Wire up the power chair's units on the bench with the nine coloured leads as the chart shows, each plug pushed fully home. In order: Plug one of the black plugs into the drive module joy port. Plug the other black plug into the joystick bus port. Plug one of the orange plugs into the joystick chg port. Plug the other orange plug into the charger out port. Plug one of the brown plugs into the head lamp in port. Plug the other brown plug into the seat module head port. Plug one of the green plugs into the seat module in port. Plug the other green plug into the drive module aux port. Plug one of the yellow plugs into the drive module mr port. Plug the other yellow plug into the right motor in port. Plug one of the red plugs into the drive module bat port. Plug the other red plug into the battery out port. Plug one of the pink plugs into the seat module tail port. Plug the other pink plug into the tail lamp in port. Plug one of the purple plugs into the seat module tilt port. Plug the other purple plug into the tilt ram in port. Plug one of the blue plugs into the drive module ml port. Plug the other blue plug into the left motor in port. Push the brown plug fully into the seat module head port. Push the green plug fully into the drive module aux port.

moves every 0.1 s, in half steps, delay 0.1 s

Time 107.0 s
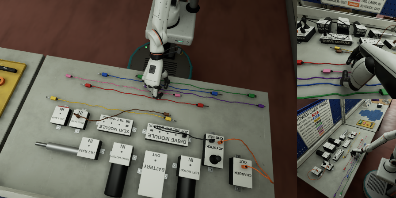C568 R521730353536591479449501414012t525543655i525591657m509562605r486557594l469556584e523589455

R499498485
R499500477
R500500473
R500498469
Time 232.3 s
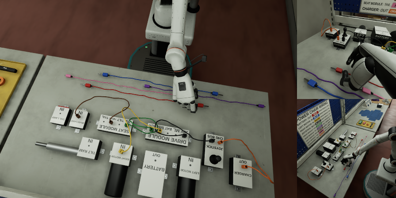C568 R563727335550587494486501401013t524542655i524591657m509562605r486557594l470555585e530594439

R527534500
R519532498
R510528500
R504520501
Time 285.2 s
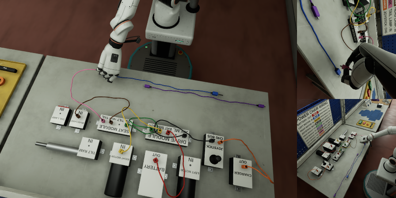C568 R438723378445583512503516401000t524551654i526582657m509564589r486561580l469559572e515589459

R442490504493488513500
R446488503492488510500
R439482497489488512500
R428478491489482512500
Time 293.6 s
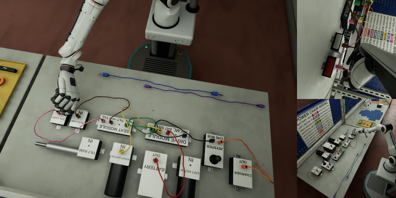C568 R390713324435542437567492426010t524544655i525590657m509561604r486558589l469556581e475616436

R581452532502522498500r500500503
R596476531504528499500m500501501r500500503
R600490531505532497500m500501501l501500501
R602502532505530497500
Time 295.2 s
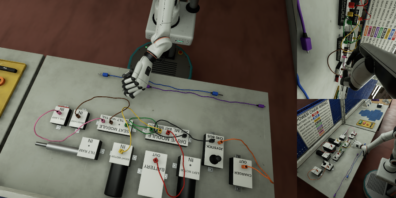C568 R471714353415551492508497400010t524544655i525590657m509562605r486557594l470556584e527591448

R596526529505524497500
R590528527503526497500
R581528523503526497500
R562526517505524495500
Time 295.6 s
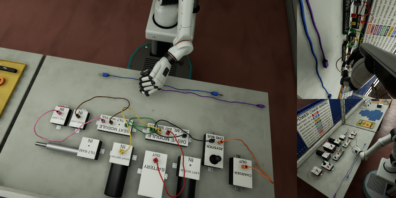C568 R491719360416553507490498400010t524544655i525590657m509562605r486557594l470556584e536594441

R541522511505520495500
R519514506503512497500
hold
R500500500500502500500
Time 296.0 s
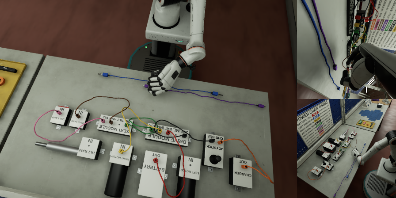C568 R499723363418555518479501402010t524544655i525590657m509562605r486557594l470556584e540596437

hold
hold
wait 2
R498500502
R496500501
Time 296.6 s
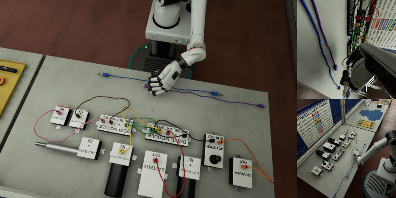C568 R499723363418554519478501402010t524544655i525590657m509562605r486557594l470556584e540596437

hold
hold
hold
R493512505
R488526508
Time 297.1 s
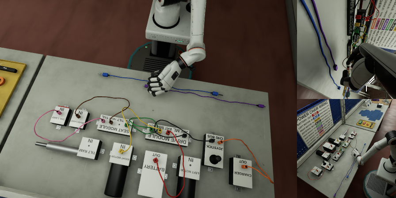C568 R499724363418554519478501402010t524544655i525590657m509562605r486557594l470556584e540596436

R486540507502498500500
R489546506
R493538505502498500500
R497526503
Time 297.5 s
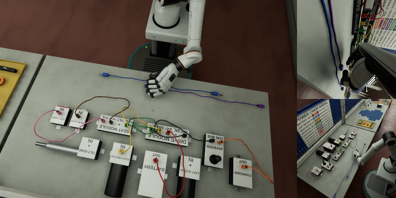C568 R496733364418554519479502402010t524544655i525590657m509562605r486557594l470556584e541600429

R500512502
hold
Rt501500500
R500500502
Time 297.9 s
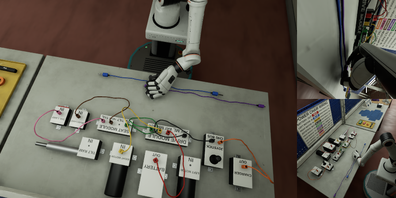C568 R496735364418554519479502402010t524544655i525590657m509562605r486557594l470556584e541601427

Rt500502500i500497500
Rt501504500i501495500
Rt501504500i501495500
Rt501504500i501494500
Ri500494500
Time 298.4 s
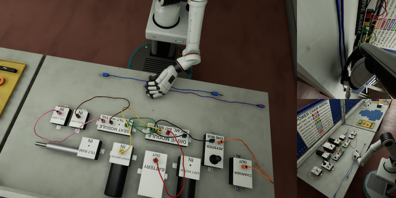C568 R496735364418554519479502402005t524547655i525586657m509562605r486557594l470556584e541601427

Rt500503500i500494500
Rt500499500i500499499
Rt501505497i501493496m500500498r500500498l500500499
Rt502512494i503487493m500500495r500500496l500500496
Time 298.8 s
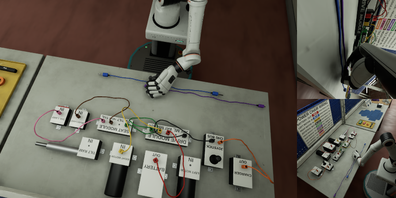C568 R497735364418554518479502402002t524548655i525582657m509562605r486557594l470556584e541601427

Rt503517492i504482491r500500496l501500496
Rm500500495r500500496l501501496
R500502502500500500500t502516493m500500496r500500496l501501496
Ri499484491m500500496r500500496
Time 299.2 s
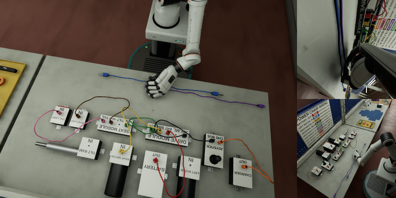C568 R496734364418554518479502402000t525550654i530580656m509562599r486557589l470557580e541601428

Rm500500496r500501496l500501497
Rm500500496r500501496l500501497
Rm500500496r500501496l500501497
R498500502m500500496r499501496l500501497
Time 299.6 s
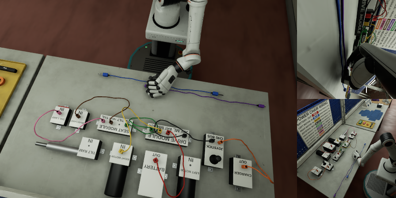C568 R497735364418554518479502402000t523550654i526580657m509562594r486558584l470558575e541601427

R493488503498500500500
R487464505492502498500m500502498r499502498l500501498
R465448509491504494500t502512495i503487493m500502498r500502498
R434446513495506487500t501508497i502491495m500502498
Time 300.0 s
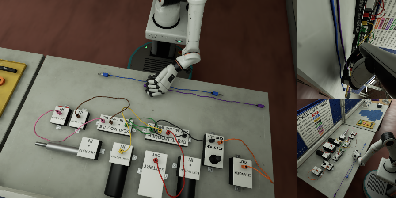C568 R495730364418555517479499402001t524550654i526580657m509563590r486559580l469559573e538597434

R408458517498502481500t501508496r500502499
R400472520499496477500t501510496i502489494
R395482521501494474500t501512495i502487493
R398490519501494474500t502514494i503486492
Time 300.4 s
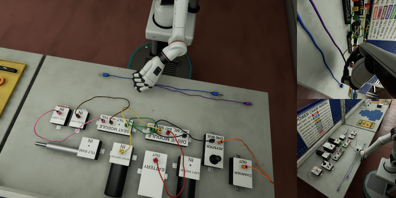C568 R476724368428568517478501402001t523550654i526580657m509564588r486561579l469559572e526590451

R400494520499494475500t502516492i503483490
R398494519499494477500
R396492519499494477500t502517493
R394494518499494475500i504482490
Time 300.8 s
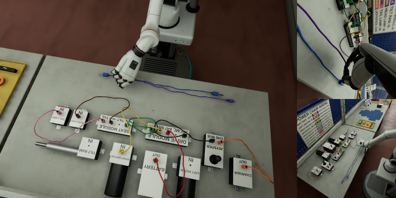C568 R454723371442580515483506402001t523550654i526580657m509564588r486561579l469559572e520589458

R395496521501494476500
R395496521501494474500
R399490515500494473500
R407480507495494474500
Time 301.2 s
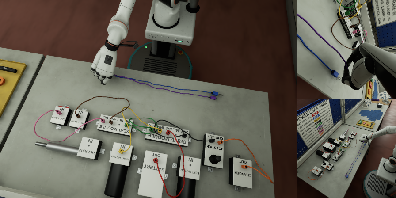C568 R432724375459590513490509401001t522550654i526580657m509564588r486561579l469559572e508591455

R437468489493492474500
R488452459491490474500
R529442439491490474500
R545440432494490472500
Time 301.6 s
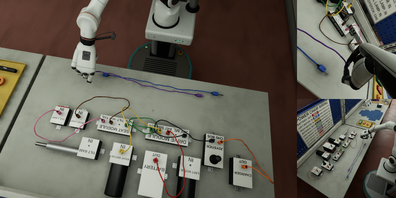C568 R424716369478597505499505400001t522550654i526580657m509564588r486561579l469559572e501594453

R548444428494492470500
R548448426497494467500
R549452424499496465500
R549456423501496465500
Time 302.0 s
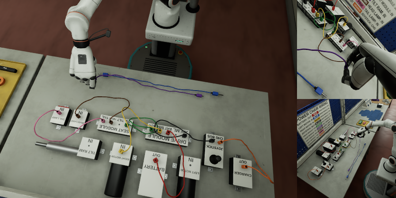C568 R435704353500600502505502400001t522550654i526580657m509564588r486561579l469559572e497597446

R552462421503498466500
R552468417503498466500
R553476415501498467500
R553482413499496467500
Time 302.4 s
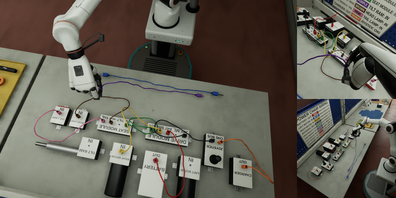C568 R447696336525597506508504400001t522550654i526580657m509564588r486561579l469559572e491605435

R553490413496494471500t502516492i504482488
R551502413495488474500
R550518417494486478500
R544544426495486483500
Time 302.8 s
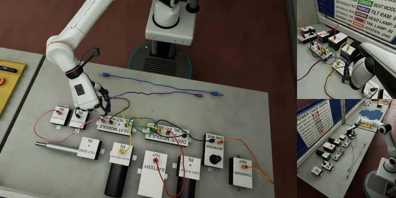C568 R458695316543590508516501401001t522550654i526580657m509564588r486561579l469559572e484620420

R532566447497488485500
R516582471502494490500
R506580489504500493500
R503564497503502495500
